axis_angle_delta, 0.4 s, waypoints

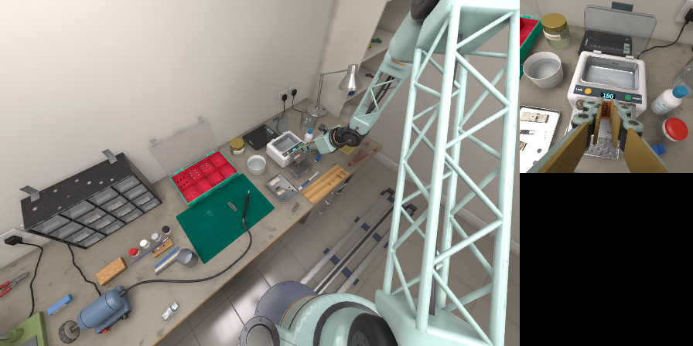R 812 248 944, 31 53 -79, 87 -50 0, 13. Base. Camera 47 234 1758, 53 19 -83, 34 -94 0

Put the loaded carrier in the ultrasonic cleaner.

position: 7.0 11.3 -1.0; rotation: 0.25 -0.12 -0.96 1.2; gripper: 0.0
